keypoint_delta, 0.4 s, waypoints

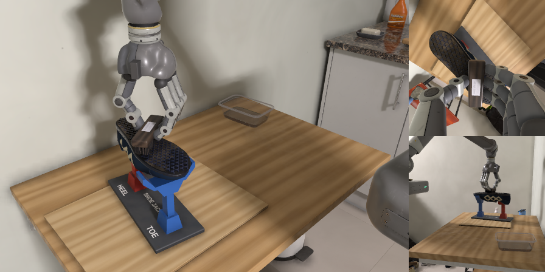R -114 350 678, -1 100 1, 98 1 -21, 28, tips 0 -28 175, 30 23 178, 0 24 177, -30 24 177. Base. Camera 588, 0 49 87, 100 1 0

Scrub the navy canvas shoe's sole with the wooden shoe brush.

R450492580516501499487500505t500522492i500486495m500486495r500488496 B500500500
